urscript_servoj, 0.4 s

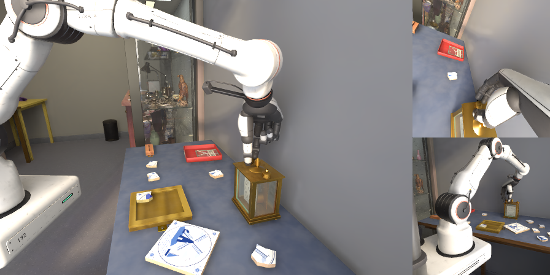R joints -2 38 70 18 75 -106, 734 159 157, -1 0 -100, 32 95 0, 25, tips 21 44 177, 34 90 178, 9 90 178, -14 57 94, -30 55 84. Torso joints 508. Base. Camera 627 -439 398, -4 95 -30, 100 4 -1
servoj([-0.0372, 0.6692, 1.2213, 0.3202, 1.3041, -1.8423])
rq_move(208)
set_thumb([0.021, 0.044, 0.177])
set_index([0.034, 0.090, 0.178])
set_middle([0.009, 0.090, 0.178])
set_ring([-0.014, 0.057, 0.094])
set_little([-0.030, 0.055, 0.084])
set_torso([0.508])
set_base([0.000, 0.000, 0.0000])

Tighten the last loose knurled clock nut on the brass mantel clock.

servoj([-0.0380, 0.6619, 1.2326, 0.3237, 1.2885, -1.8241])
rq_move(231)
set_thumb([0.022, 0.046, 0.176])
set_index([0.034, 0.080, 0.178])
set_middle([0.009, 0.080, 0.178])
